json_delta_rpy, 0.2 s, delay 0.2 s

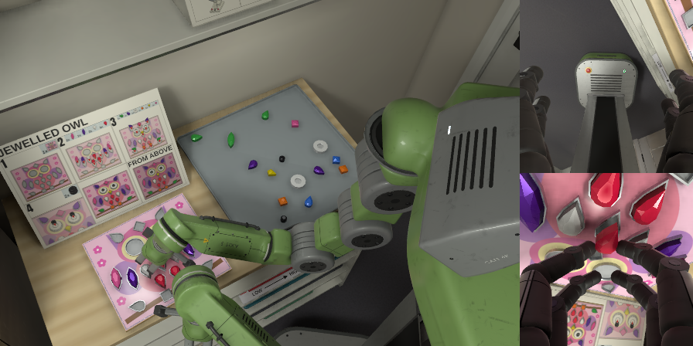R 555 -192 49, 34 -15 -93, 40 92 0, 19, tips 19 -18 146, 18 17 146, -18 12 145, -18 -14 146. L 389 6 135, 0 0 -100, 0 -100 0, 126, tips 18 74 147, 18 -74 147, -18 -74 147, -18 74 147. Base. Camera 291 284 1224, 2 -54 -84, -99 -11 5

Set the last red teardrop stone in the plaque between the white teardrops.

{"right": {"position": {"x": 0.1, "y": 0.1, "z": -6.1}, "rotation": {"roll": 0.0, "pitch": 0.0, "yaw": 0.3}, "grip": 0.03}}
